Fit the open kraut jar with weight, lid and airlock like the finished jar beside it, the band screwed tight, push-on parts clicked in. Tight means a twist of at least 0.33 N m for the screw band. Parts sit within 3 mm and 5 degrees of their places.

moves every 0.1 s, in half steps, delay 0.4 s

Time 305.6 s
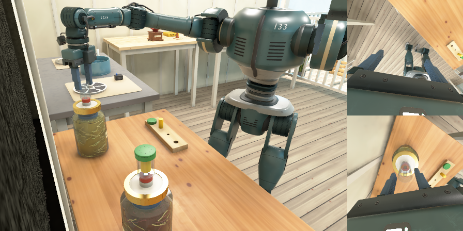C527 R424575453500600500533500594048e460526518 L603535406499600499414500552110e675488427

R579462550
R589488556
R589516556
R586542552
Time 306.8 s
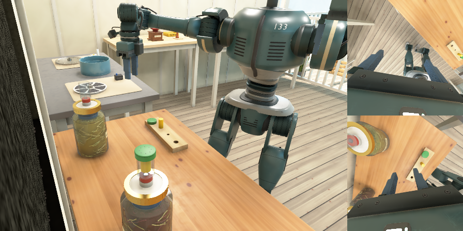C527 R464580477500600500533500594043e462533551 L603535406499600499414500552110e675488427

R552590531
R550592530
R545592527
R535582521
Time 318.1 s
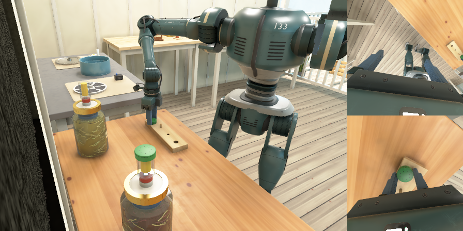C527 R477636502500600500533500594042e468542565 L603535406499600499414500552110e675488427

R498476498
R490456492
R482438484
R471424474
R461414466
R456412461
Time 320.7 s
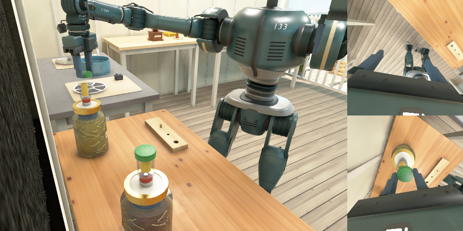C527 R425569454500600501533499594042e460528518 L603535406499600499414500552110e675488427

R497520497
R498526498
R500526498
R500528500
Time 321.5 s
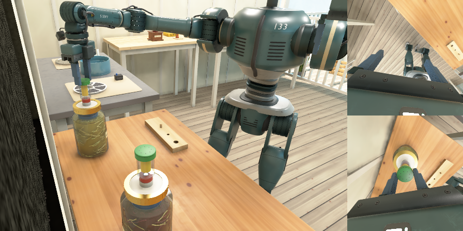C527 R424575453500600500533500594042e460531518 L603535406499600499414500552110e675488427

R498540500
hold
hold
R498528500
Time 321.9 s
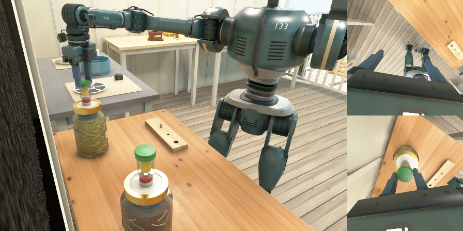C527 R424575453499600499533501594042e459531518 L604535406499600499414500552110e675488427

R498518500
R498506500
R500496500
R500494500
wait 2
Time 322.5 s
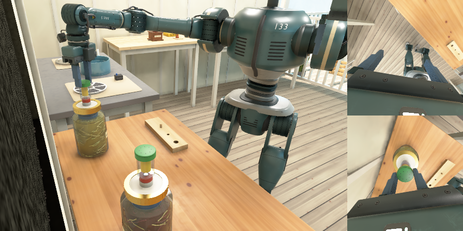C527 R424575453500600500533500594042e460531518 L603535406499600499414500552110e675488427

hold
R500500500500500500500
hold
hold
hold
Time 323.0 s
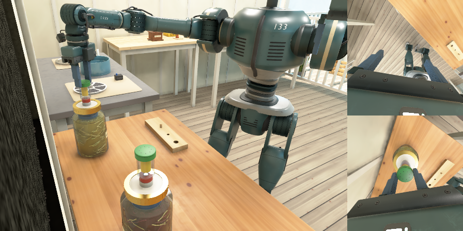C527 R424575453500600500533500594042e460531518 L603535406499600499414500552110e675488427

R500500500500500500500
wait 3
R500500500500500500513
hold
hold
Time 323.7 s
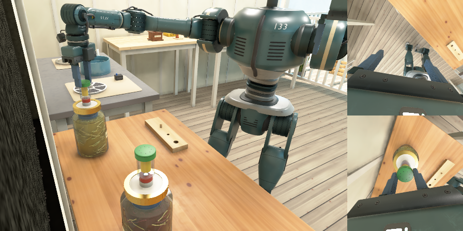C527 R424575453500600499533501594042e460531519 L603535406499600499414500552110e675488427

hold
R500496500
R500476500502500500500
R502454502502500500536
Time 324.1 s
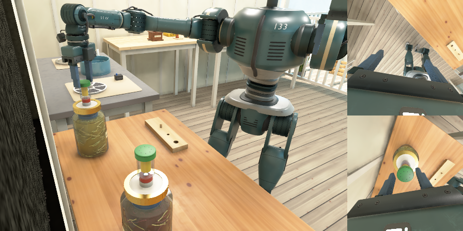C527 R424575453500600499533501594055e460531519 L603535406499600499414500552110e675488427

R513440505
R532438513
R559450523
R583468532
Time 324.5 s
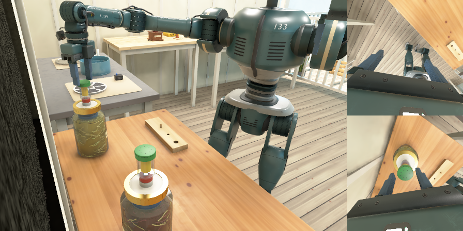C527 R425569453500600500533500594055e460529518 L603535406499600499414500552110e675488427

R595486538
R597496537
R583506532
R567510526
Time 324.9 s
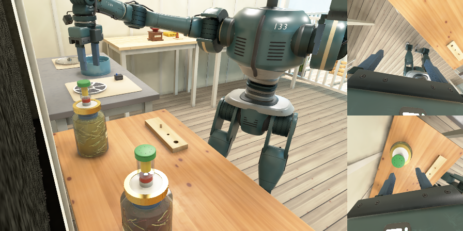C527 R436560457500600500533500594063e460527525 L603535406499600499414500552110e675488427

R539508516
hold
hold
hold
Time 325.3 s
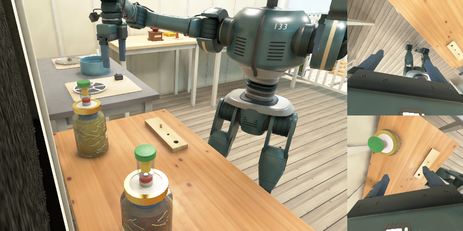C527 R453561464499600500533500594091e459529535 L603535406499600499414500552110e675488427

hold
hold
hold
hold
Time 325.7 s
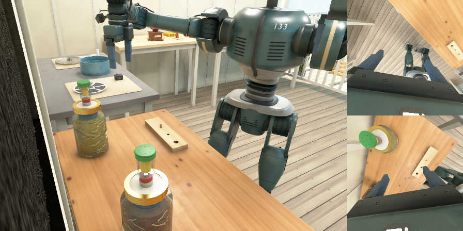C527 R455561465500600500533500594091e459529535 L603535406499600499414500552110e675488427

hold
hold
hold
hold
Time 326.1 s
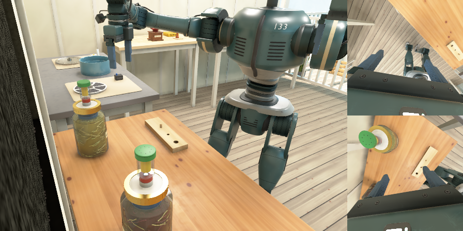C527 R455561465500600500533500594091e459529535 L603535406499600499414500552110e675488427

hold
hold
hold
hold
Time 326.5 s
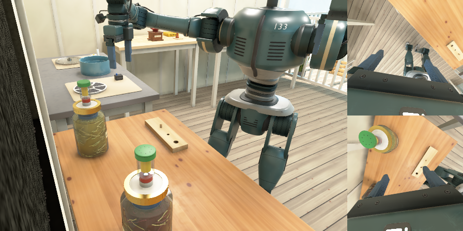C527 R455561465500600500533500594091e459529535 L603535406499600499414500552110e675488427

done
